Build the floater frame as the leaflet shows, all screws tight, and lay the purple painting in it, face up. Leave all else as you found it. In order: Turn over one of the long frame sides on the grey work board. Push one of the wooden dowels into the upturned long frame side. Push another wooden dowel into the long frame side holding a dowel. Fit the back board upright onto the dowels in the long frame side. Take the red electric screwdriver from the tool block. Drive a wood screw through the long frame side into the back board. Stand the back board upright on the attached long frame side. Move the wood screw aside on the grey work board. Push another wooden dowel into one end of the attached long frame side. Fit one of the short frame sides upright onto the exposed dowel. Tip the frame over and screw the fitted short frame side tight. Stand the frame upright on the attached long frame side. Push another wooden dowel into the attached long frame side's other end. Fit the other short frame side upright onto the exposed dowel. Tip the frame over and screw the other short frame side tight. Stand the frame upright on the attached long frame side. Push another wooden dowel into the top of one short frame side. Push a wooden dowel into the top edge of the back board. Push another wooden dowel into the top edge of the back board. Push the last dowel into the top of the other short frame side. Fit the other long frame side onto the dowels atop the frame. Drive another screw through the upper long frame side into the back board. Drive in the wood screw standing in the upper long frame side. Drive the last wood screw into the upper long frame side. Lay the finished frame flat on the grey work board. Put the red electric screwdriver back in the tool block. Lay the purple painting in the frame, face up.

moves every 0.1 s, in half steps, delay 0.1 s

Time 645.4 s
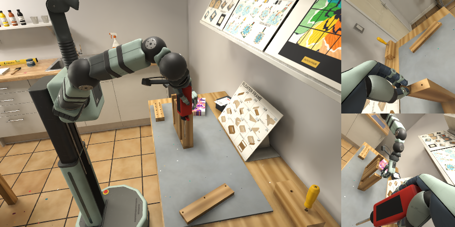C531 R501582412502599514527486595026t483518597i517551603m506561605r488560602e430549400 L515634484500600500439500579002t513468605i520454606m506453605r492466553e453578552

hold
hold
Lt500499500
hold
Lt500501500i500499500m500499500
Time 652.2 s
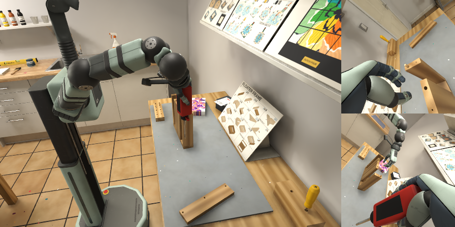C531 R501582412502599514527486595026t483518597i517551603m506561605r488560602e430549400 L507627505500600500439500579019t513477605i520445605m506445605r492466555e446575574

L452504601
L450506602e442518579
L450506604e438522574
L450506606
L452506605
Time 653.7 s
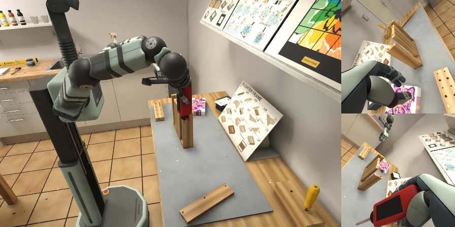C531 R501582413502599514527486595026t483518597i517551603m506561605r488560602e431549400 L472634586500600500439500579019t513477605i520445605m506445605r492466555e396588618

L479596541
L487608518
L494612506
L497610499
L499608498
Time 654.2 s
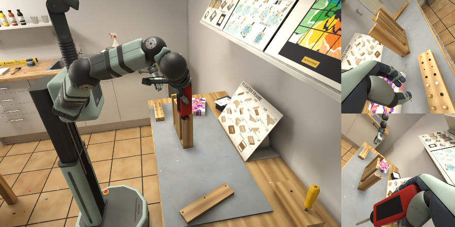C531 R502582413502599514527486595026t483518597i517551603m506561605r488560602e431549400 L468659597500600500439500579019t513477605i520445605m506445605r492466555e391594619

L496590497
L497568499e520522496
L497536499e512516498
hold
hold
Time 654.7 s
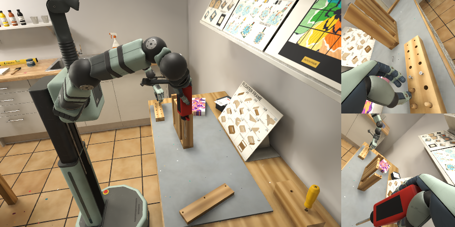C531 R502582413502599514527486595026t483518597i517551603m506561605r488560602e431550400 L468680597499600500439499579019t513477605i520445605m506445605r492466555e395599618

hold
hold
hold
L499498498
L500498496
hold
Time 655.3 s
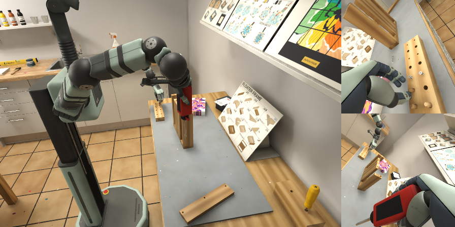C531 R502582413502599514527486595026t483518597i517551603m506561605r488560602e431549400 L468680596500600500439500579019t513477605i520445605m506445605r492466555e395598618

hold
hold
L497506499
L497514499
L497518499
L497520499
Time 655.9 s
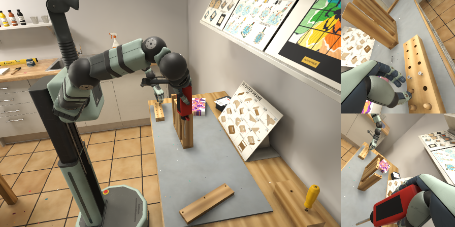C531 R501582413502599514527486595026t483518597i517551603m506561605r488560602e431549400 L468682596500600500439500579019t513477605i520445605m506445605r492466555e396599618

L497520499
L497516499t500497500i500502500m500502500
L500510500t500494500i500506500m500505500
L497508499t500494500
L497504499t500494500i500506500m500505500
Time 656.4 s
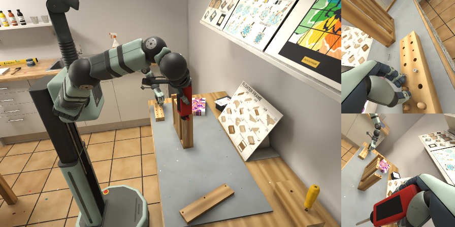C531 R502582413502599514527486595026t483518597i517551603m506561605r488560602e431549400 L468686596500600500439500579015t513474605i520447606m506447605r492466555e398600617

Lt500497499i500502500m500501500
Lt500493498i499504499m499503499r500500499
Lt500499500i500501500m500502500r500501500
Lt500496499i500503499m500502499
Lt500494498i500503499m500503499r500500498
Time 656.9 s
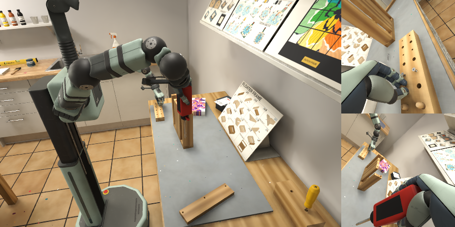C531 R502582413502599514527486595026t483518597i517551603m506561605r488560602e431549400 L468687596500600500439500579003t513468604i520454605m505451605r492466555e398600617

Lt500494498m500502499
Lt500496499
Li500501500r500500498
Lr500500498
L497498499498500501500t500496499r500500498
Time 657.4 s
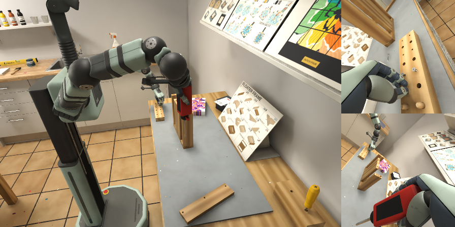C531 R502582413502599514527486595026t483518597i517551603m506561605r488560602e431549400 L468687596500600500439500579001t513467604i520455605m506452605r492466553e398600617

Lr500499498
Lt500497499
Lt500498499i499500500
L497494499i500499500m500501500r500500501
L497490499t500499500r500501502
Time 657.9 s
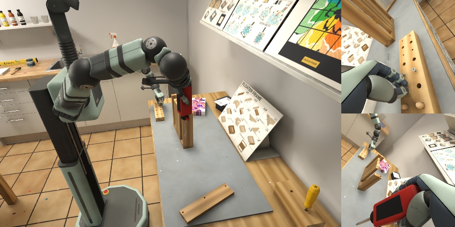C531 R502582413502599514527486595026t483518597i517551603m506561605r488560602e431549400 L468687596499600500439500579001t513467604i520455605m506452605r492465550e398600617

L497484499t500498500
L497480499t500497499i500501500m500503499
L497468499m500502499
L497458499
L498456501t500498500
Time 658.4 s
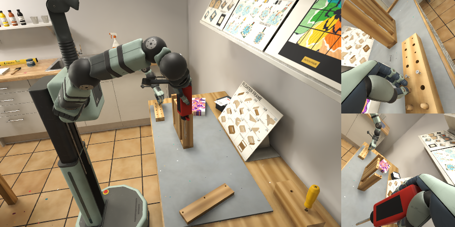C531 R502582413502599514527486595026t483518597i517551603m506561605r488560602e431549400 L468682596499600500439500579001t513467604i520455605m506452605r492466552e396599618

L498464501t500499500
L499476498
Lr500500501
Li500499500
hold
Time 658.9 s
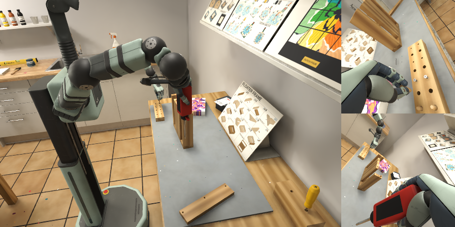C531 R501582413502599514527486595026t483518597i517551603m506561605r488560602e431549400 L468675596499600500439500579001t513467605i520455605m506452605r492466552e394597618

L497498499r500500501
L497480499m500501500
L497454499i500501500
L497430499
L497414499
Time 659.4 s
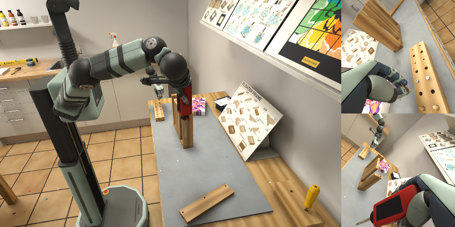C531 R502582413502599514527486595026t483518597i517551603m506561605r488560602e431549400 L469671596499600500439500579002t513467605i520454605m506452605r492466554e393596618

L497404499
L499402498500500500500
L501406490
L505408479
L511418462
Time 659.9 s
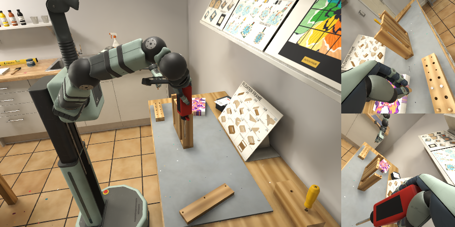C531 R501582413502599514527486595026t483518597i517551603m506561605r488560602e431549400 L469647595500600499439500579002t513467605i520454605m506452606r492466554e391592619

L518430445
L523448429
L526466418e544486490
L530480413e550488487
L529488411500500500500
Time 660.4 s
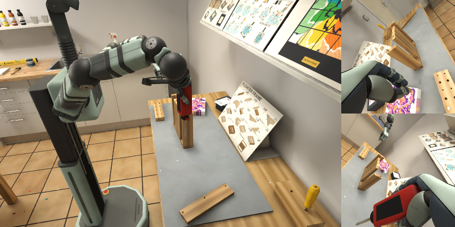C531 R502582413502599514527486595026t483518597i517551603m506561605r488560602e431549400 L474631580500600500439500579002t513467605i520454605m506452606r492466554e398587617

L529490411
L529490411
L529490411
L529490411
L529490411
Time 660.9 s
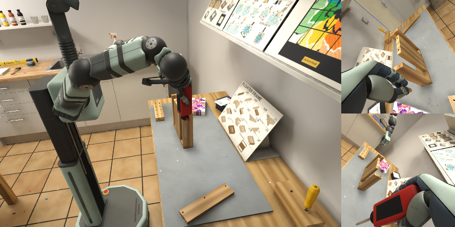C531 R502582413502599514527486595026t483518597i517551603m506561605r488560602e431549400 L483628557499600500439500579002t513467605i520454605m506452606r492466554e412582611

L530490413e564486459
L530490413e566488451
L529490411e565486444
L529490411e560484443
L528488412501500497500e559484436
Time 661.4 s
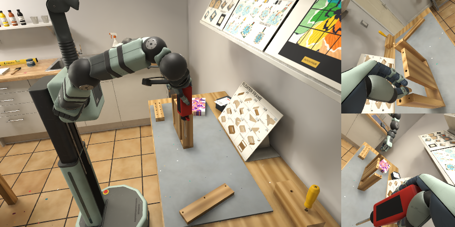C531 R502582412502599514527486595026t483518597i517551603m506561605r488560602e431549400 L491626533499600500439500579002t513467605i520454605m506452606r492466554e428577599

L529488414e556486431
L529490414e553488426
L529494414e550492423
L529496414
L522508436
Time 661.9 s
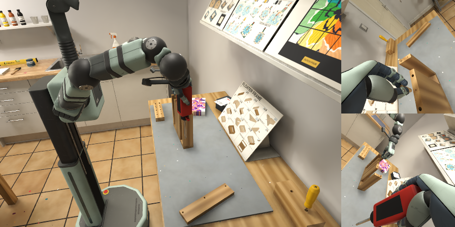C531 R502582412502599514527486595026t483518597i517551603m506561605r488560602e430549400 L499624510500600500439500579002t513467605i520454605m506452606r492466554e442573581

L511524465
L501530490
L496526502
L494516506
L496506505
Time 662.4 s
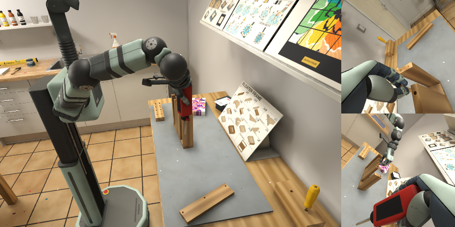C531 R502582412502599514527486595026t483518597i517551603m506561605r488560602e430549400 L503629500500600500439500579002t513467605i520454605m506452606r492466554e447575573

hold
hold
hold
hold
hold
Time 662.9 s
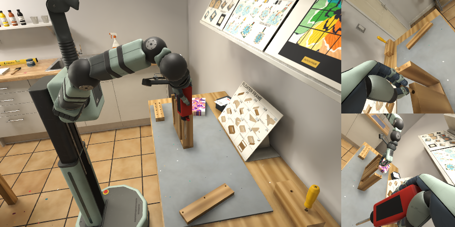C531 R502582412502599514527486595026t483518597i517551603m506561605r488560602e430549400 L503630500500600500439500579002t513467605i520454605m506452606r492466554e447576574

L495500507
hold
hold
hold
L497504499
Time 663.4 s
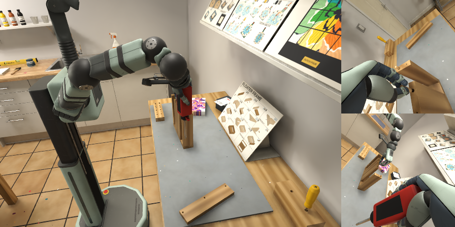C531 R502582412502599514527486595026t483518597i517551603m506561605r488560602e430549400 L502630501500600500439500579002t513467605i520454605m506452606r492466554e446576574

L499510498501500502500
L500508500
hold
hold
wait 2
L497500504
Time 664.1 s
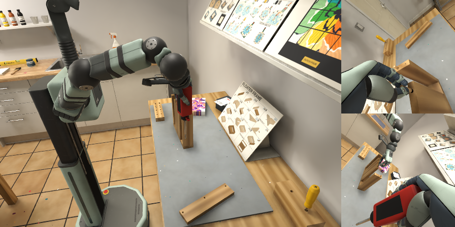C531 R502582412502599514527486595026t483518597i517551603m506561605r488560602e430549400 L503632500500600500439499579002t513467605i520454605m506452606r492466554e447576573

L497502504
L497506504
L497506504
L497504504
L496504505
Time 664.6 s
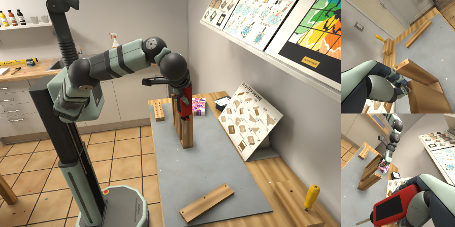C531 R502582412502599514527486595026t483518597i517551603m506561605r488560602e430549400 L503633500499600500439499579002t513467605i520454605m506452606r492466554e447577573

L495504503
L495504503
Lt499499500
hold
hold
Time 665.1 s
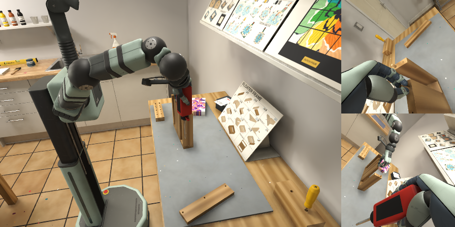C531 R501582412502599514527486595026t483518597i517551603m506561605r488560602e430549400 L503634501500600500439499579002t513468605i520455605m506452605r492466554e447578574

hold
hold
Lt500499500
Lt500501500i500499500m500499500
hold
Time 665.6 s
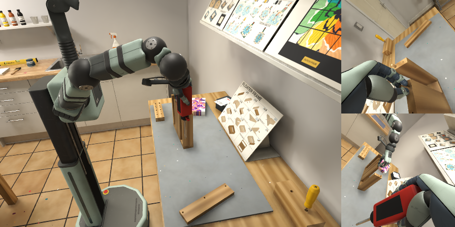C531 R502582412502599514527486595026t483518597i517551603m506561605r488560602e430549400 L503634501500600500439499579002t513468605i520455605m506452605r492466554e447578574

Lt500501500i500498500m500498500
Lt500502500m500498500
Lt500503500i500497500m500496500
Lt500507500i500493500m500494500
Lt500507500i500492500m500494500r500500501
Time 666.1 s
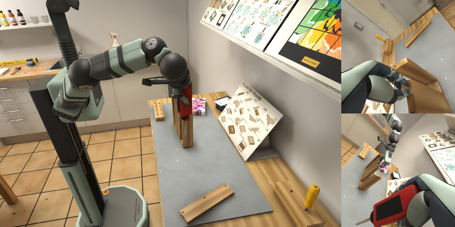C531 R502582412502599514527486595026t483518597i517551603m506561605r488560602e430549400 L503634501500600500439499579008t513471605i520452605m506449605r492466554e447578574

hold
Lt500502499m500499500r500500502
hold
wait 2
L497496504
L497490504
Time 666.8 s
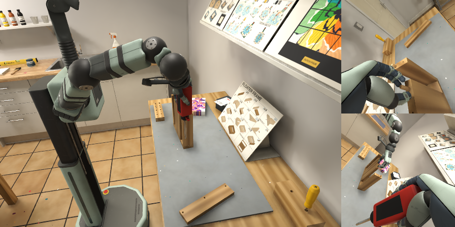C531 R502582412502599514527486595026t483518597i517551603m506561605r488560602e430549400 L503634501500600500439499579020t513477604i520444605m506444605r492466556e447578574

L496484502
L496476502
L495472503
L494476510
L494482514
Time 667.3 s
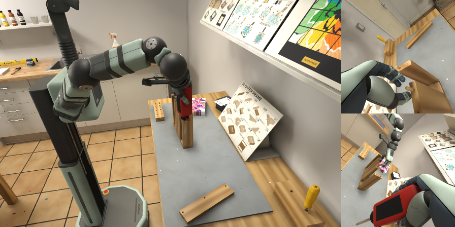C531 R502582412502599514527486595026t483518597i517551603m506561605r488560602e430549400 L503629501500600500439499579020t513477604i520444605m506444605r492466556e446575574

L494490519
L494496519
L495498512
Le503510501
L496498502
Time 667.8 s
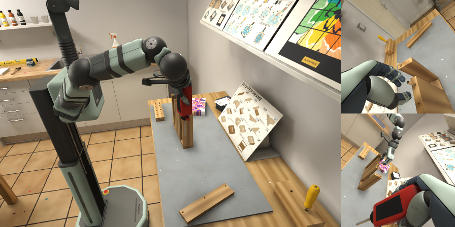C531 R502582412502599514527486595026t483518597i517551603m506561605r488560602e430549400 L502628504500600500439499579020t513477604i520444605m506444605r492466556e445574576

hold
L497500504
L497506504
L498512505
L496514505
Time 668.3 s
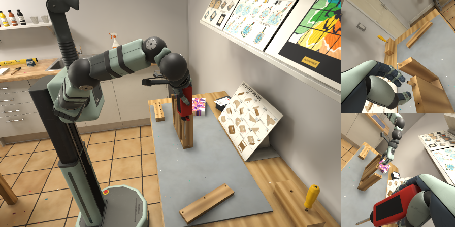C531 R502582412502599514527486595026t483518597i517551603m506561605r488560602e430549400 L502629504499600500439499579020t513477604i520444605m506444605r492466556e445575576

L496512505
L496512502
L496512502
L495514503
L494516506
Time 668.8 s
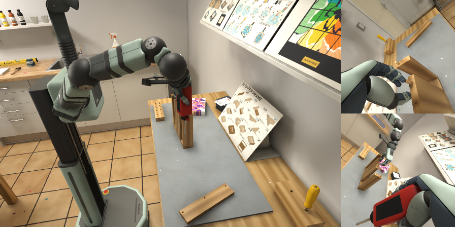C531 R501582412502599514527486595026t483518597i517551603m506561605r488560602e430549400 L503631504500600500439500579019t513477604i520445605m506444605r492466556e446577577

L496516505
Li500498501
L494512506501500502500
L494512506
Li500497501
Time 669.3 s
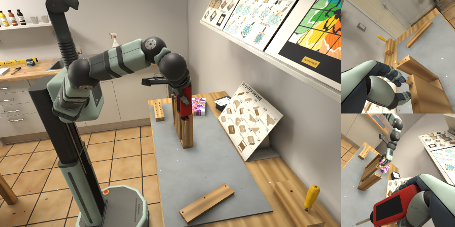C531 R501582412502599514527486595026t483518597i517551603m506561605r488560602e431549400 L502632504501600499439501579019t513477604i520446605m506444605r492466556e445577577

L496514505
L496518505
L496524505i500497501
L494528506
L494532506i501496502
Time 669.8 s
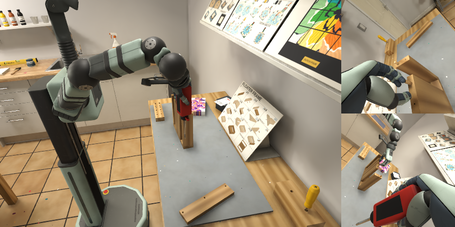C531 R501582412503599514527486595026t483518597i517551603m506561605r488560602e431549400 L502632504501600498439502579019t513477604i519446605m506444605r492466556e445578578

L495536507i501495502
L493538508i501494502
L493542508i501493502
L491544509i501492502
L494542510i502491503
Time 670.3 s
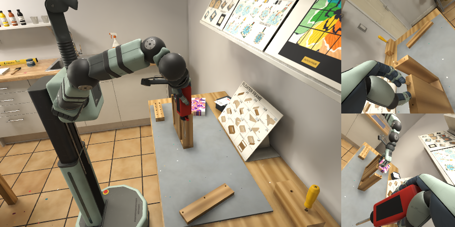C531 R501582412503599514527486595026t483518597i517551603m506561605r488560602e431549400 L502634504502600497439504579018t513477604i519448604m506444605r492466556e446579578

Li502490503
Li502490503
Li502489503
Li502488503
L491534509
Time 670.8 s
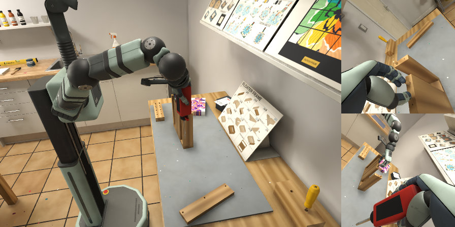C531 R501582412503599514527486595026t483518597i517551603m506561605r488560602e431549400 L503634504502600497439504579018t513477604i520447604m506444605r492466556e446580578

L491524509i502487504
L493512508
L494500506i502488503
L496484502
L497464499t500499500i501492501m500501500
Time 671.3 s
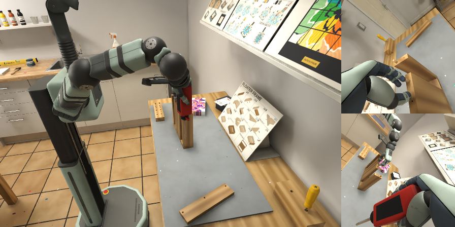C531 R502582413502599514527486595026t483518597i517551603m506561605r488560602e431550400 L502633505500600499439501579022t513477604i521439607m506444605r492466556e445578578

L486440496i499503499e496474493
L466426496i499508499
L443420499
L429418504i499507498
L429448529
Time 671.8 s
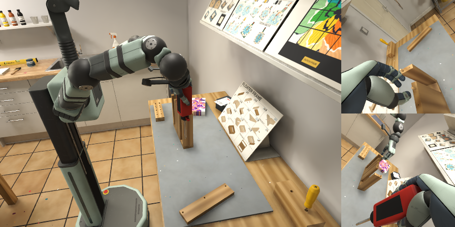C531 R501582412502599514527486595026t483518597i517551603m506561605r488560602e430549399 L495617504500600500439500579020t513476604i521442607m506445605r492466556e442570579

L437490559
L450532584e457534576
L463552591e456548574
L470564591e453552569
L473566589e449550562
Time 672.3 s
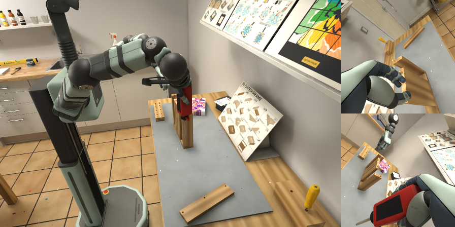C531 R502582413502599514527486595026t483518597i517551603m506561605r488560602e431549400 L482620521500600500439500579018t513476604i520446605m506445605r492466556e431572595

L471566589
L471564589
L471564589
L472564588
L473566589
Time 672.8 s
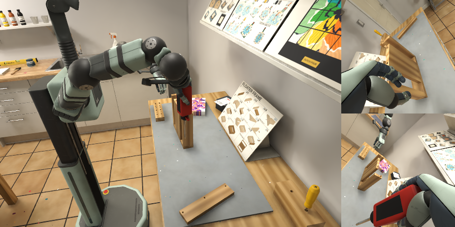C531 R501582412502599514527486595026t483518597i517551603m506561605r488560602e431549400 L475637545500600500439500579018t513476604i520446605m506445605r492466556e415584610

L473566589
L473566589
L472564588
L471564589
L472564588
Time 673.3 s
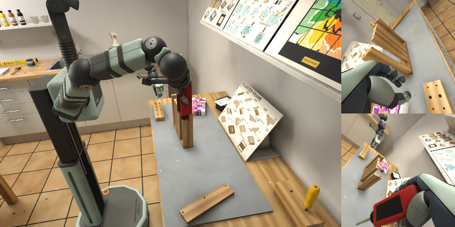C531 R502582413502599514527486595026t483518597i517551603m506561605r488560602e431549400 L469655568500600500439500579018t513476604i520446605m506445605r492466556e398593617

L472564588
L473564589499500498500
L473566589
L472566588
L475556575
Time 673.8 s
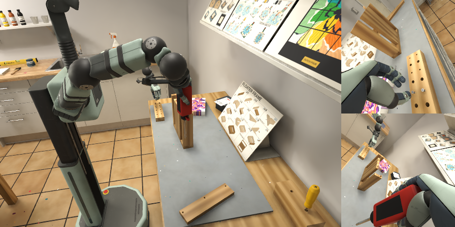C531 R501582413502599514527486595026t483518597i517551603m506561605r488560602e431549400 L463672592500600499439500579018t513476604i520446605m506445605r492466556e388597619

L480544561
L489524535
L495508512
L497500499
hold
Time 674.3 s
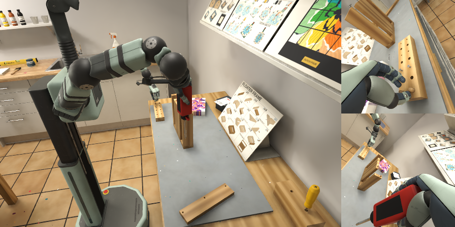C531 R502582413502599514527486595026t483518597i517551603m506561605r488560602e431549400 L460680603500600500439500579018t513476604i520446605m506445605r492466556e387599619

L497498499
hold
L497500499
L499506498
L499514498
L498518496
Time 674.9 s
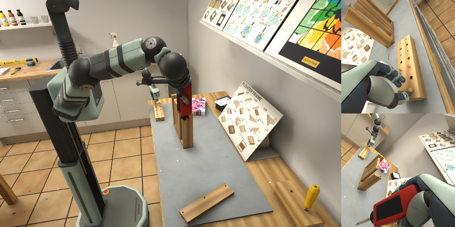C531 R501582413502599514527486595026t483518597i517551603m506561605r488560602e431549400 L460681603500600500439500579018t513476604i520446605m506445605r492466556e388599619

L498518496
L497516499
L498514501t500499500i500502500m500502500
L497512499t500497500i500504500m500505500
L497508499i500504500
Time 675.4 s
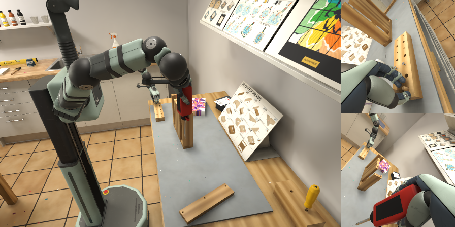C531 R502582413502599514527486595026t483518597i517551603m506561605r488560602e431549400 L460686603500600500439500579017t513476604i520447605m506446605r492466556e390599619

Lt500496500i500504500m500505500
Lt500496500i500504500m500504500
hold
Li500501500m500501500
Lt500497499i500502499m499503499r500500499
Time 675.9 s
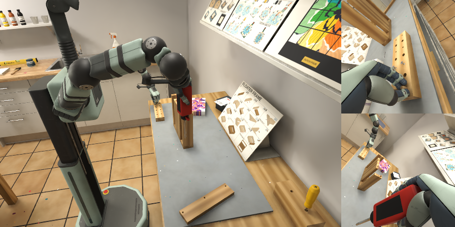C531 R502582413502599514527486595026t483518597i517551603m506561605r488560602e431549400 L460687603500600500439500579005t513470604i520452605m506453605r492466556e390600619

Lt500499500i500501500m499500500
Lm500501500
Lt500496499i499502500m500502499r500500499
Lt500494498i499503499r500500498
Lm500503499
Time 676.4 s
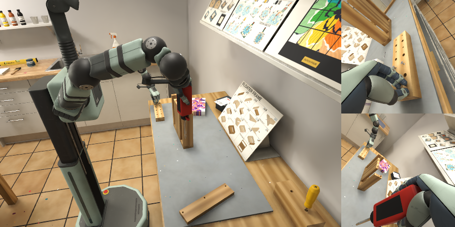C531 R502582413502599514527486595026t483518597i517551603m506561605r488560602e431549400 L460687603500600500439500579002t513469604i520453605m505454605r492466554e390600619

Li500503499r500500498
Lm500503499r500500498
Lr500500498
Lr500500498
L498498496i499503499r500500498
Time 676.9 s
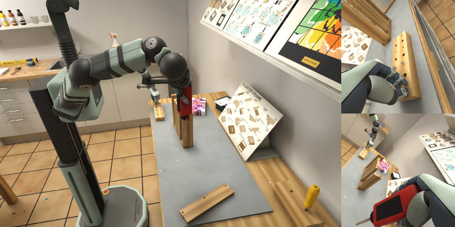C531 R502582413502599514527486595026t483518597i517551603m506561605r488560602e431549400 L460687603500600500439500579000t513467603i520454605m505456605r492466551e390600619

L499498494
hold
Lm500501500r500499499
hold
hold
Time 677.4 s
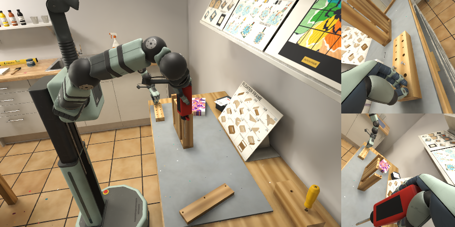C531 R502582413502599514527486595026t483518597i517551603m506561605r488560602e431549400 L460687602500600500439500579000t513468603i520454605m505456605r492465549e390600619

L499494498
L497488499
L497480499
L497476499
L497466499
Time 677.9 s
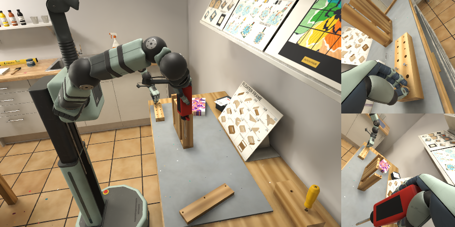C531 R502582413502599514527486595026t483518597i517551603m506561605r488560602e431549400 L460684602500600500439500579000t513468603i520454605m505456605r492465549e389599619

L497458499
L497458499
L497466499
L497480499
hold
